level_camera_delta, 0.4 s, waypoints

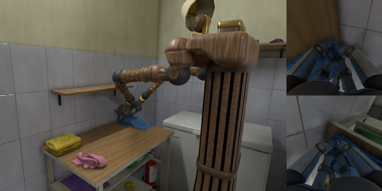R -134 524 1767, -59 79 20, 27 42 -87, 1, tips 0 -9 182, 11 -1 183, -4 11 184, -11 -1 184. L -219 525 1649, -39 78 49, -90 -42 -4, 0, tips 0 11 181, 13 2 180, -2 -9 183, -12 2 184. Base. Camera 592, 0 17 98, 100 -3 0

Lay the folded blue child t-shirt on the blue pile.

R501502500500500500499t500514492i481501490m504479489r522502489 L497498500500500500541t500516499i514498499m503474494r485498495 B500500500
